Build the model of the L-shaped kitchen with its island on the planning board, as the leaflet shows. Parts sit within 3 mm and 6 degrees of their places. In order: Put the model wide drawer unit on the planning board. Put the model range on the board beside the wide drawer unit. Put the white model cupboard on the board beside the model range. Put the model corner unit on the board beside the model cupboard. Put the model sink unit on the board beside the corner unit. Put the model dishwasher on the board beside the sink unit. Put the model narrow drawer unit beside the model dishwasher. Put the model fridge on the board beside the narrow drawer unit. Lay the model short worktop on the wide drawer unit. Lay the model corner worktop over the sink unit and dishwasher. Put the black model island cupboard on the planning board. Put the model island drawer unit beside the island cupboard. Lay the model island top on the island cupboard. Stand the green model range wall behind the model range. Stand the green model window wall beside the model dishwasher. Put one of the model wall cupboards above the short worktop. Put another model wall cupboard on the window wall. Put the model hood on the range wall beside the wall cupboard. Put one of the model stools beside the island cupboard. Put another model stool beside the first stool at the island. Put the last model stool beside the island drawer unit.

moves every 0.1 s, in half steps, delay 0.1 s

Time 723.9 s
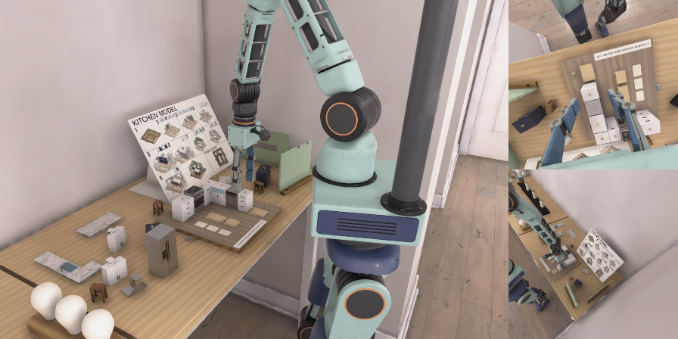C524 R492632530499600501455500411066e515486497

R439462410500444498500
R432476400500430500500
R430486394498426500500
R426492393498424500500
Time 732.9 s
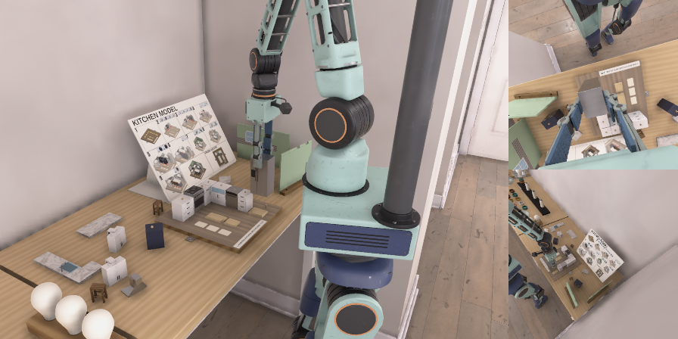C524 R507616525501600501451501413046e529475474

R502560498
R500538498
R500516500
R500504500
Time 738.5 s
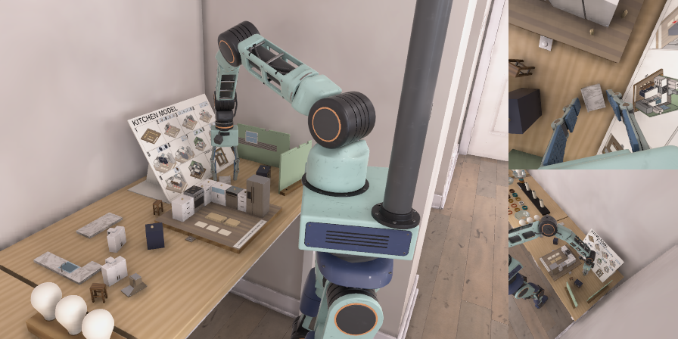C524 R474657589500600500400500491062e490533521

hold
hold
hold
R500500500500500500474
hold
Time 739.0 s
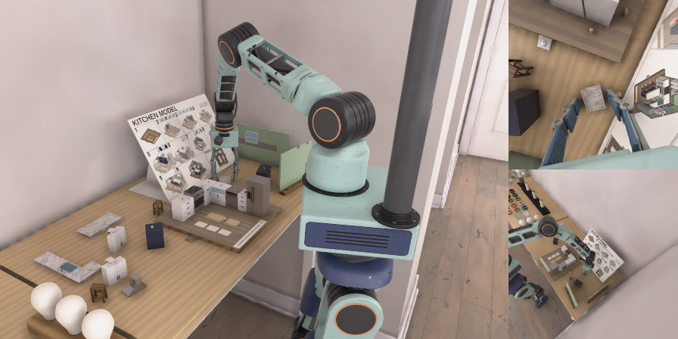C524 R474658589500600500400500491062e490534521

hold
hold
hold
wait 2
R500500500500500500490
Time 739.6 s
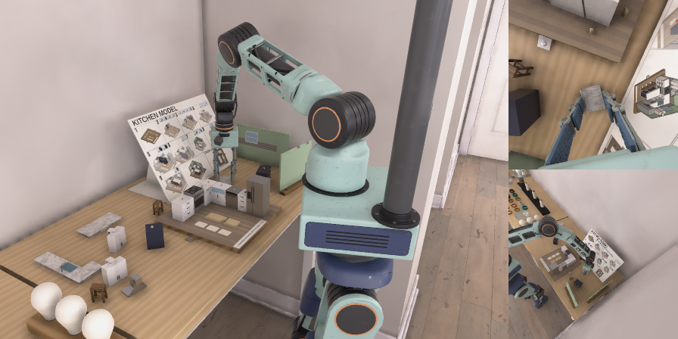C524 R474658589500600500400500491042e490534521

hold
hold
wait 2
R500482500500498500500
R498460498500494500500e499474486
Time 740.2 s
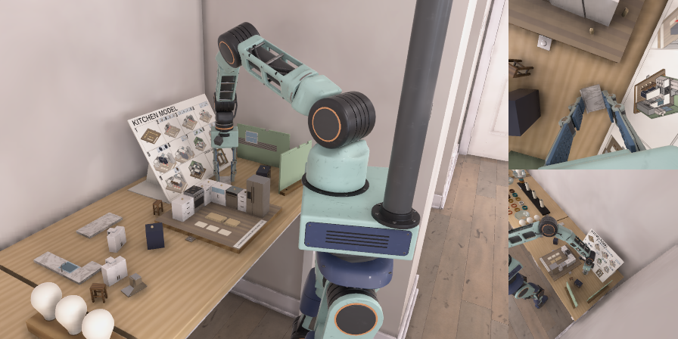C524 R474658589500600500400500491042e490534522

R497440490500480500500e499458478
R491430479500464500500
R488428469500446500500
R483434457498432500500
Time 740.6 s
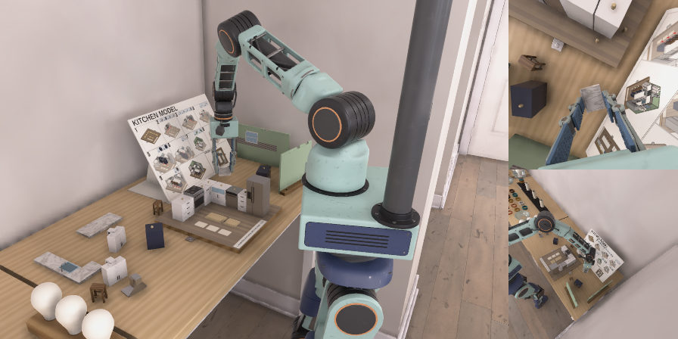C524 R473646587499600501403500476042e491525517

R477446447498424498500
R476458440500424498500
R474468434500422500500
R474476430498422500500
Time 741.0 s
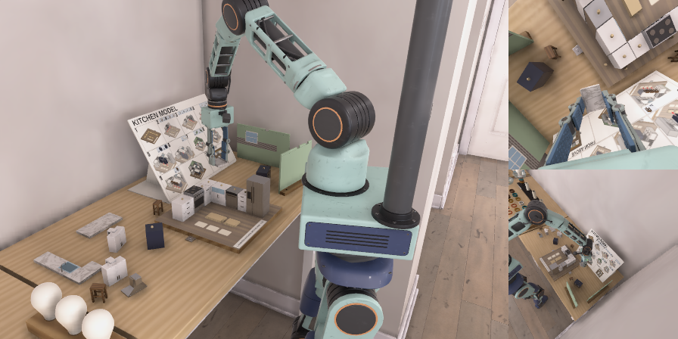C524 R469635577500600500425500434042e494511510

R472482428498422500500
R470488428500424500500
R470494426500422500500
R472498426500422498500
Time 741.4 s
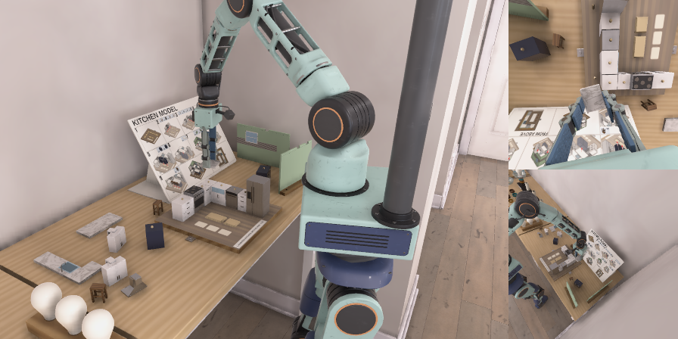C524 R463630560499600500480500402042e498503504

R472500428500424498500
R470500426498424500500
R470502426498424500500
R470502428498424500500
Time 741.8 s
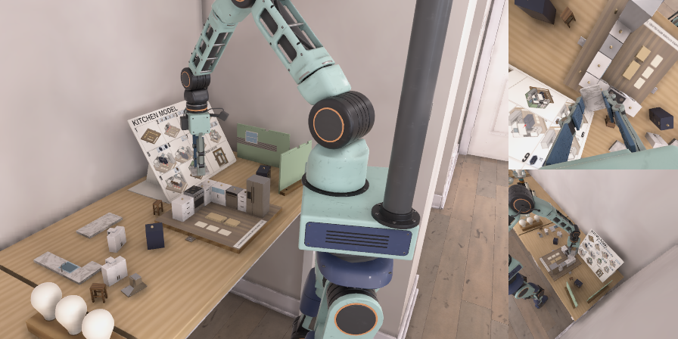C524 R456630544500600500538500408042e499498499

R470504426500430500500
R470506426500440502500
R474510428500456502500
R476516438500472500500
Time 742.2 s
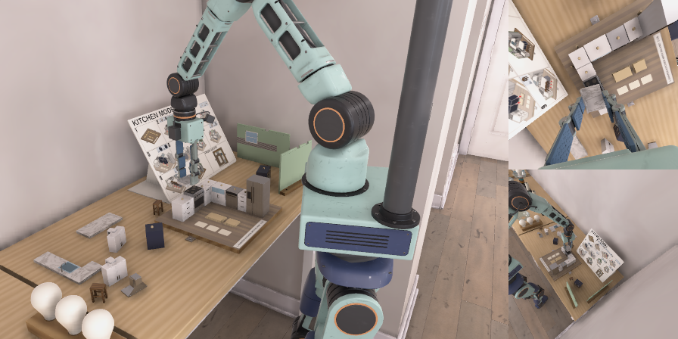C524 R450631528500600500579500439042e499496495

R484522459498486500500
R491526481
R498516494
R500506498500500500500
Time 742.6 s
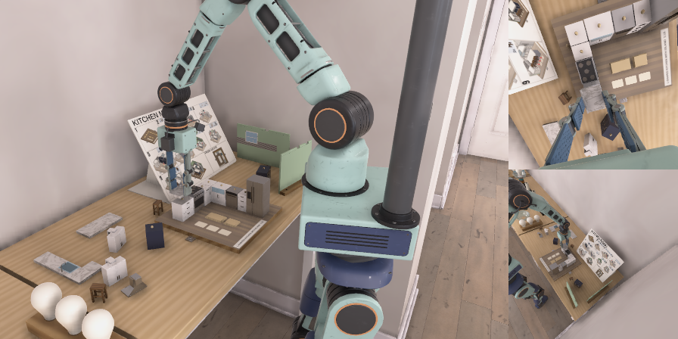C524 R446635519500600499587500451042e496497493

hold
hold
R504504502
R508508504502500500500
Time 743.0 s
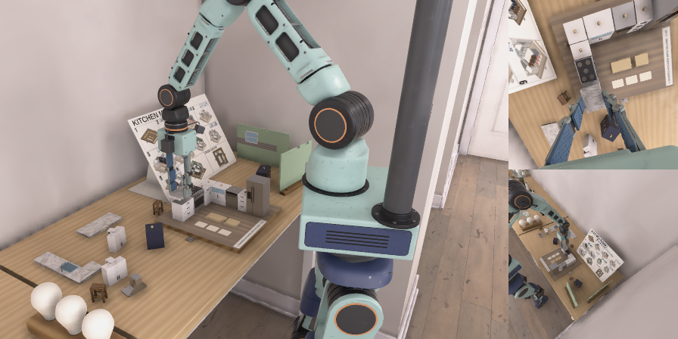C524 R446636519500600499587500451042e495498493

R508510504
R504508502
R502510500
R500512500
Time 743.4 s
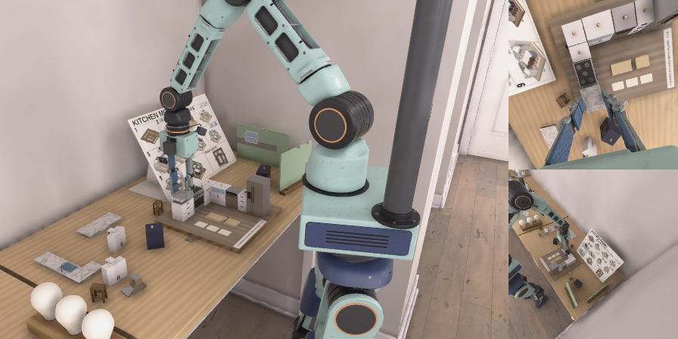C524 R448638519500600500587500451042e495498494

R500510500
R500506502
R500504500
R500504500
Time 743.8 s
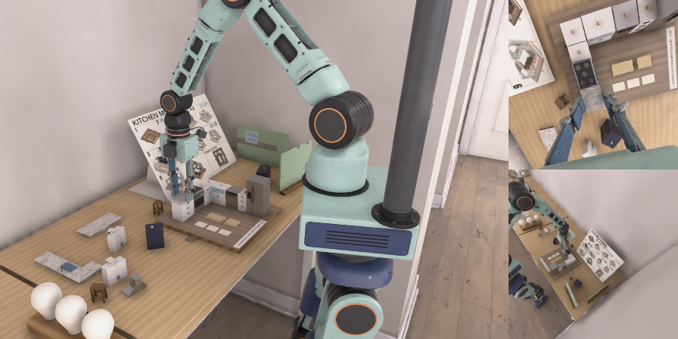C524 R448640519500600500587500451042e494500495

hold
hold
R500500500
hold
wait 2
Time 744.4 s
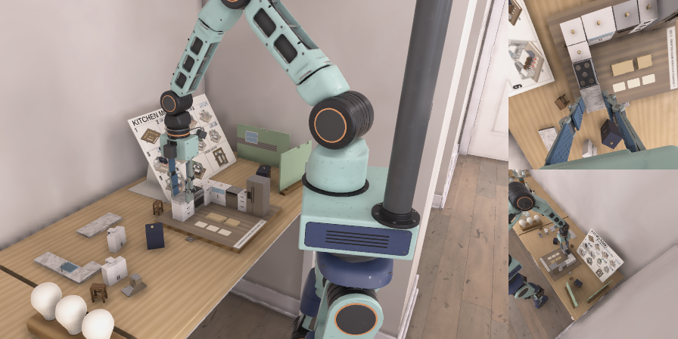C524 R448640520500600500587500451042e494500495

R500500500500500500520
hold
hold
hold
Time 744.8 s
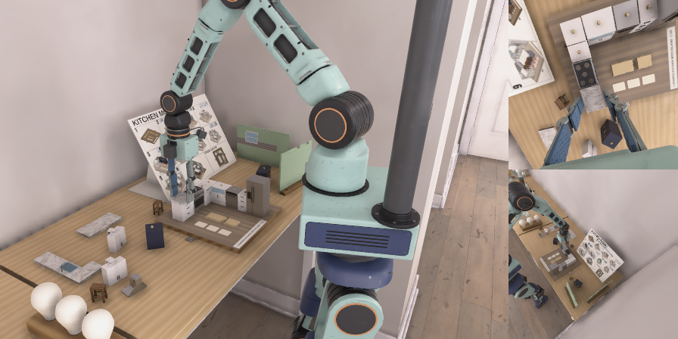C524 R448640519500600500587500451054e494500495

hold
hold
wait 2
R500484498
R494466494500498500500
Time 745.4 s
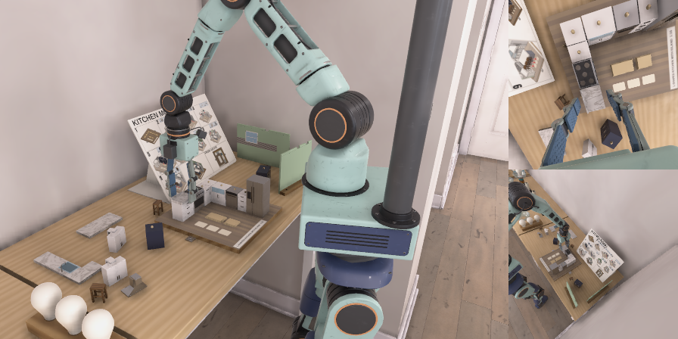C524 R448640519500600500587500451062e494500495

R473460476500494500500
R449468455500484498500
R428478433500466498500
R417486423500452500500
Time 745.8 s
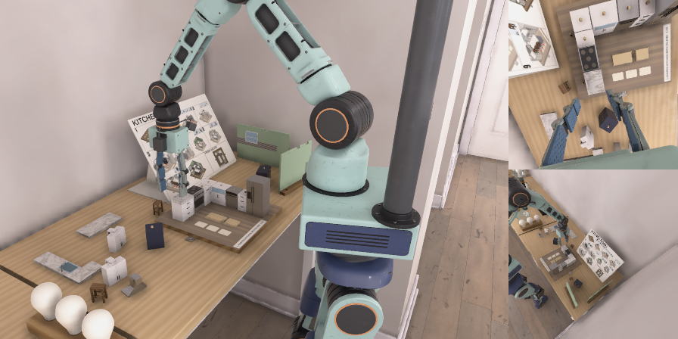C524 R440632513500600500591500459062e494497490

R413492418500440500500
R411496416500432500500
R407498414500428502500
R407500414500430502500
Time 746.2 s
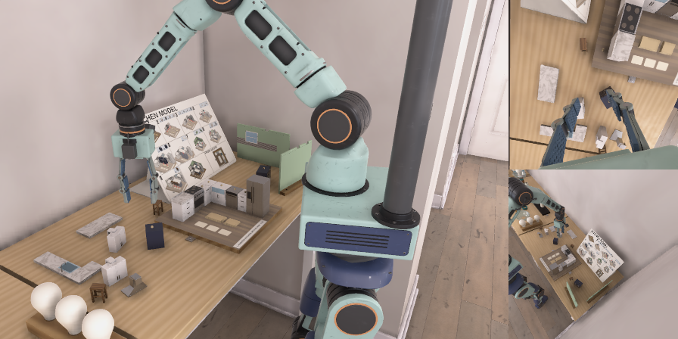C524 R420630495501600500600499506062e486501485

R409504416500432500500
R411508418500430500500
R411514418498430502500
R413522420498432502500
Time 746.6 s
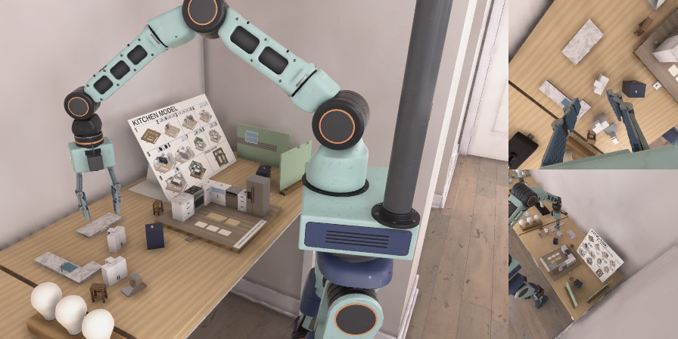C524 R403631479501600501586498550062e475513481

R420532427500442502500
R430542434500452502500
R449552453500468502500
R466558472500482504500
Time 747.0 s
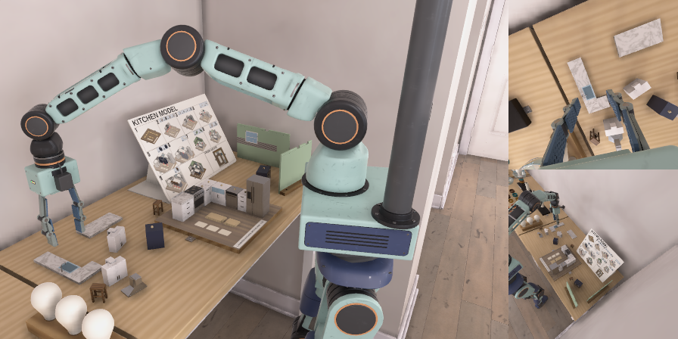C524 R384639461502600501554499584062e463531474

R481552485
R492536496500498502500
R500518502
R500506502
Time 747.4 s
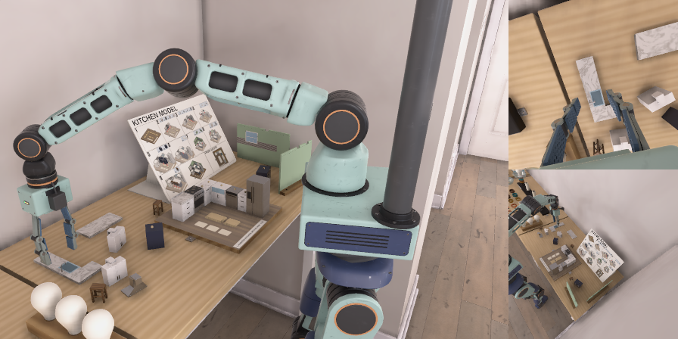C524 R381649458501600501549499587062e459543470

hold
hold
R502506502498502502500
R502514502
R502526502
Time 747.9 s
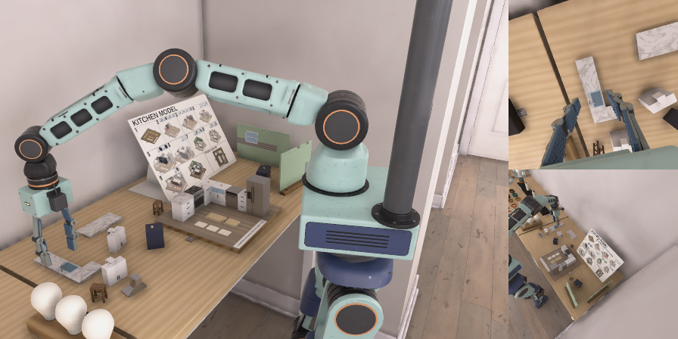C524 R381650459500600500549500587062e460543471

R500536500
R500534500
R500524500
R500514500
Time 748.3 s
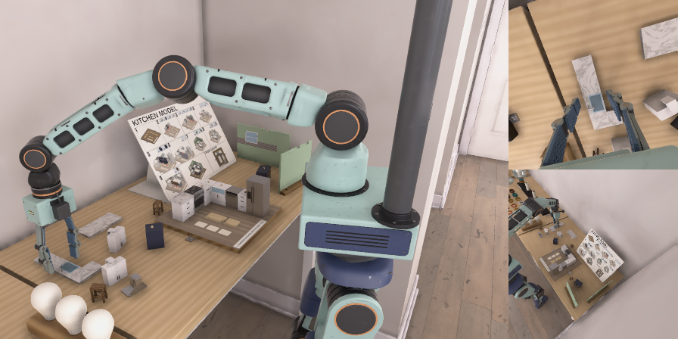C524 R381656459500600500549500587062e459547471

R500508500
R500504500
hold
hold
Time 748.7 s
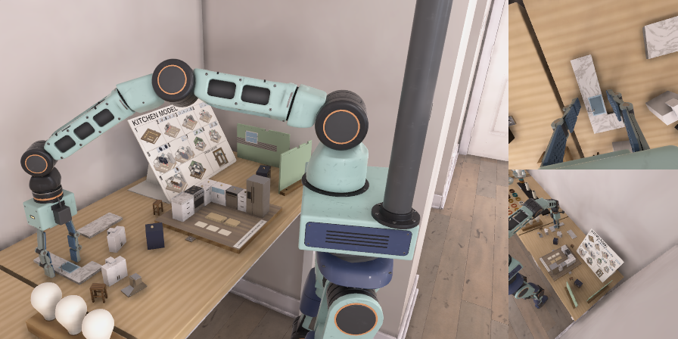C524 R381658459500600500549500587062e458548470

R500500500500500500474
hold
hold
hold
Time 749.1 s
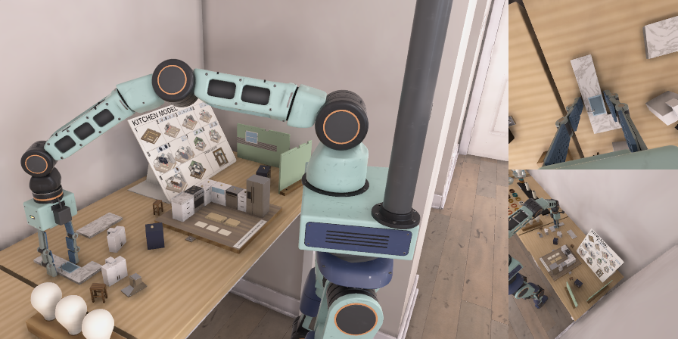C524 R381658459500600500549500587044e458548470

hold
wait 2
R500500500500500500490
hold
hold
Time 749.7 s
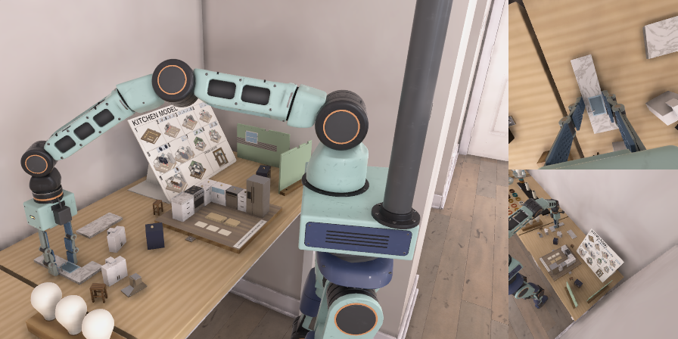C524 R381658459500600500549500587042e458548470

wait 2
R502482502500502500500
R506462504500504500500
R515438515500512500500
R529426524500524500500
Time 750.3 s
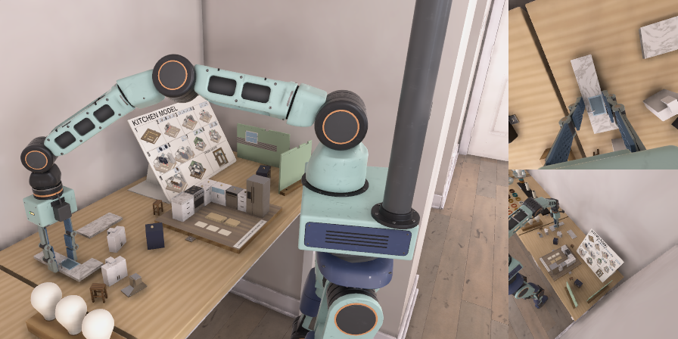C524 R381654459499600500551501586041e459544471

R546424541500540500500
R561432554498558498500
R568448560498568498500
R568464560498572496500
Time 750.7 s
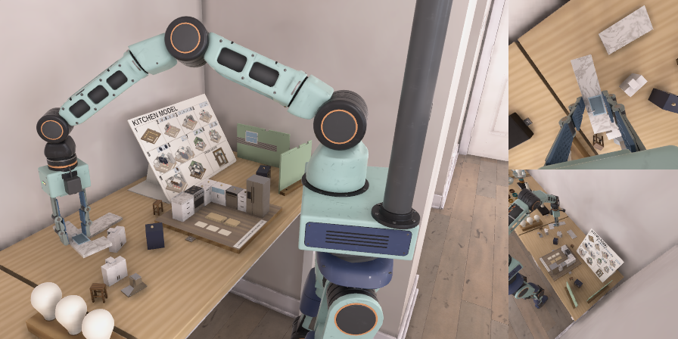C524 R389641466498600500569501572041e467525477

R570474560500576496500
R570478562500576498500
R570484564500576498500
R570488562498574498500e536458500
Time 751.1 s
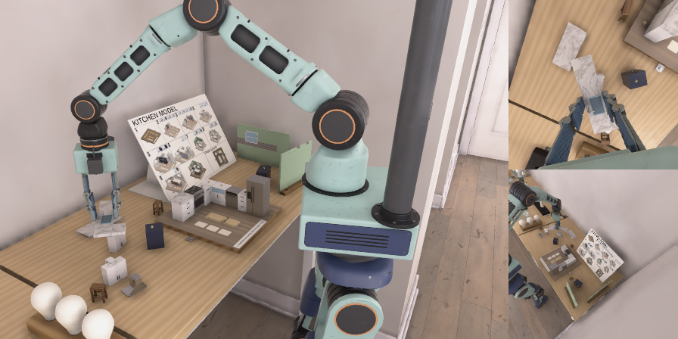C524 R406633481499600500599501517041e477510480

R570492564500576498500e534460498
R570492562500574498500
R572496565500576498500
R572500565500576498500
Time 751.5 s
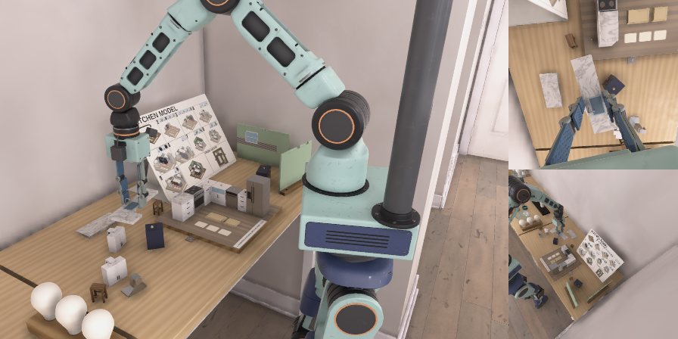C524 R422630494499600500592501462041e485501481

R570500562500574498500
R570500562500574498500
R572500563500574498500
R572500565500574500500
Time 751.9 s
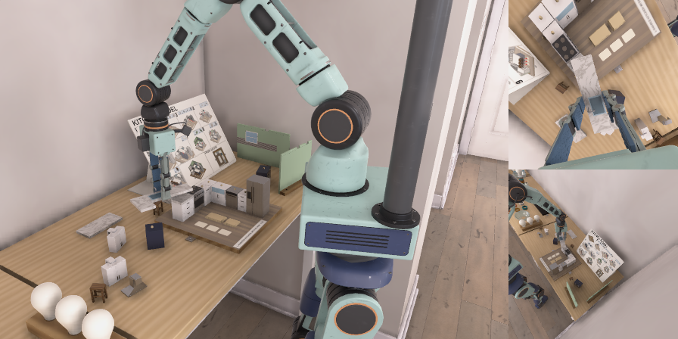C524 R438631508499600500556500417041e491496483

R572502565500574500500
R570502564500574498500
R574504565498574498500
R576504567500572498500
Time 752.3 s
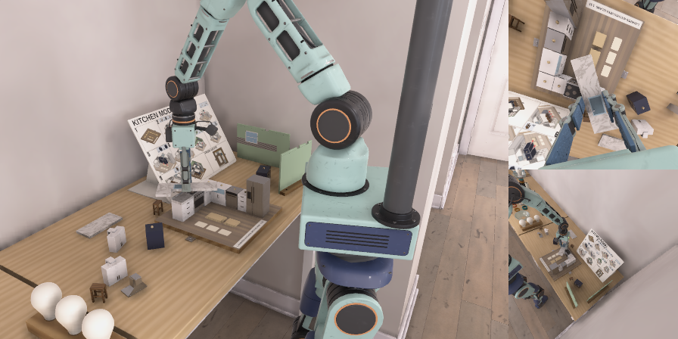C524 R453631522500600500503500400041e496493486

R576504567500558500500
R574506567500544500500
R568512560500530500500
R557516550502518498500
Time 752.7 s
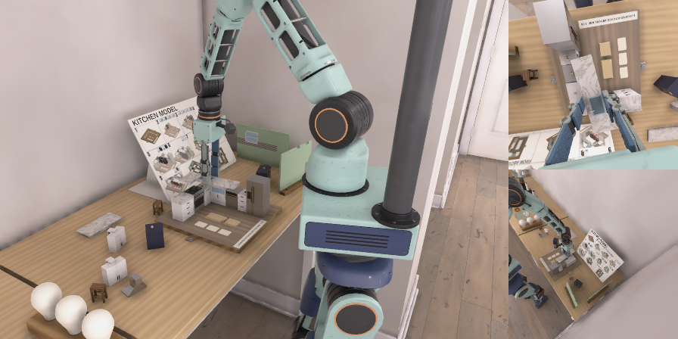C524 R470632536499600500459499409041e500493492

R536520530502508498500
R515522513
R504514504
hold
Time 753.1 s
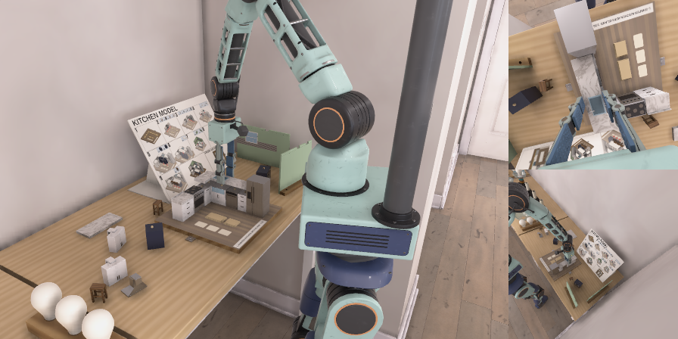C524 R478636544500600500451500413041e502495498

hold
R498502492
R497504488
R497506488498500500500
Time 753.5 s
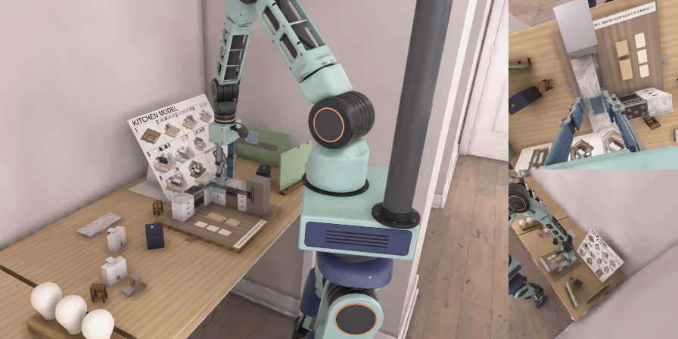C524 R478637543500600500451500413041e501496498

R498506492
R500510496
R500510498
R500510500
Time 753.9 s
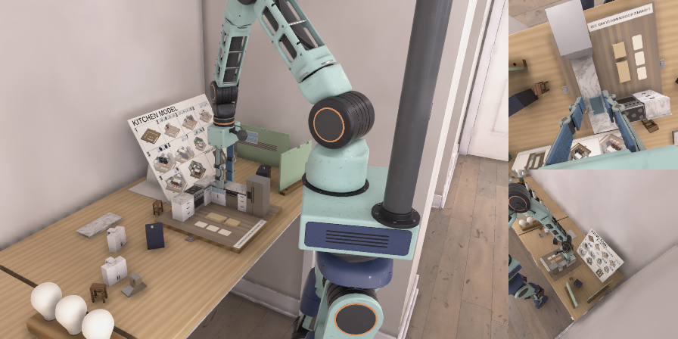C524 R478639541500600499451500413041e501496498

R500506500
R500504500
hold
R500504500
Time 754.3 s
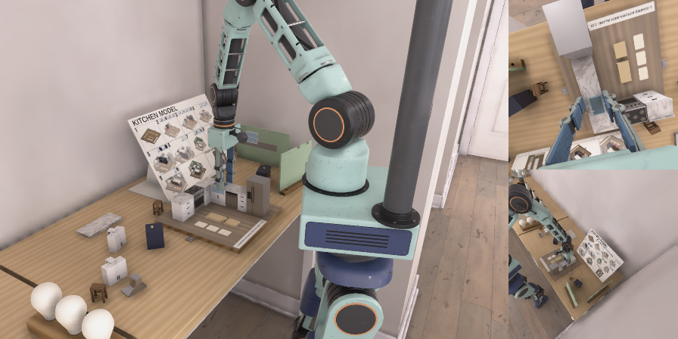C524 R478640541500600500451500413041e500497499

hold
hold
R500500500
hold
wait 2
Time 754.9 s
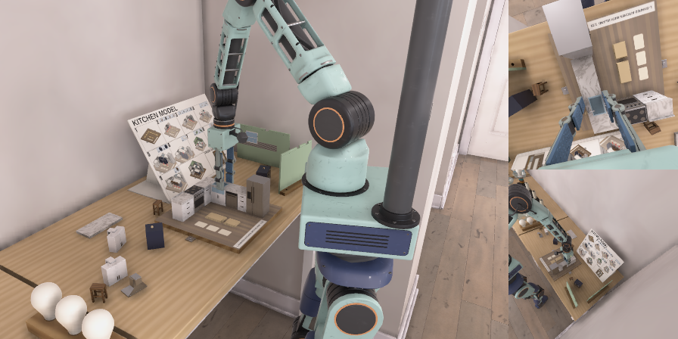C524 R478640541500600499451500413041e500497499

R500500500500500500518
hold
hold
hold
